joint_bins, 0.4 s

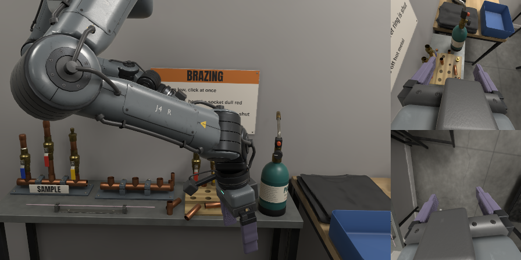R joints -49 24 12 119 -36 -54 57, 176 -359 1015, 17 -4 -98, -21 -98 0, 94. L joints -29 29 -13 115 -17 -24 18, 375 172 1091, 67 -42 -62, -53 -85 0, 94. Torso joints 756. Base. Camera -261 -900 1472, 48 82 -32, 86 -50 3

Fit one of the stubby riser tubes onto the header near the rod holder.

128 128 128 128 128 128 128 255 128 128 128 128 128 128 128 255 128 132 126 178
